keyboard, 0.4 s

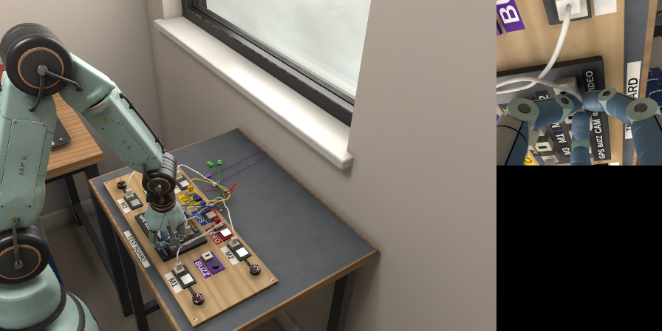R -206 883 827, -6 99 13, -99 -7 12, 7, tips 0 -4 144, 7 7 144, -16 11 145. Base. Camera 934, 0 61 79, 100 0 0

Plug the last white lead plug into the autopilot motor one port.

> d8 r1 w2 x7 middle -2 -3 0
